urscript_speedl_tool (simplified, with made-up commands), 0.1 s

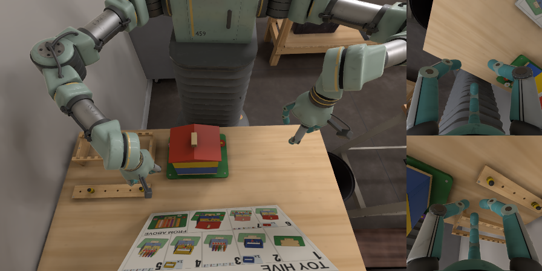R -211 617 193, -10 99 12, -99 -10 2, 23, tips 0 -19 146, 17 10 146, -17 10 146. L 258 516 281, 1 100 0, -46 0 -89, 57, tips 0 37 147, 31 -18 146, -32 -18 147. Base. Camera 705, -3 89 46, 100 3 0

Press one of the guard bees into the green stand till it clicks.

right: speedl(in_tool([0.050, 0.031, 0.024, -0.16, 0.25, -0.65]), a=5)
right: rq_move(214)
right: set_thumb([0.000, 0.000, 0.000])
right: set_index([0.000, 0.000, 0.000])
right: set_middle([0.000, 0.000, 0.000])
left: speedl(in_tool([0.000, 0.000, 0.000, 0.00, 0.00, 0.00]), a=5)
left: rq_move(152)
left: set_thumb([0.000, 0.000, 0.000])
left: set_index([0.000, 0.000, 0.000])
left: set_middle([0.000, 0.000, 0.000])
set_base([0.000, 0.000, 0.00])
